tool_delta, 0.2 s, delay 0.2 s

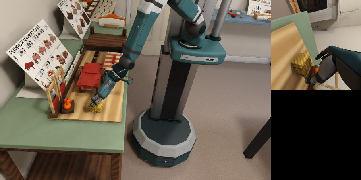R -149 627 677, -63 76 14, -23 -1 -97, 46, tips 16 5 125, 15 89 126, 6 44 74. Base. Camera 1501, 5 63 77, 100 -8 0

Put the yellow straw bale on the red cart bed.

R508498508500500500501t500500500i500500500m500500500 B500500500
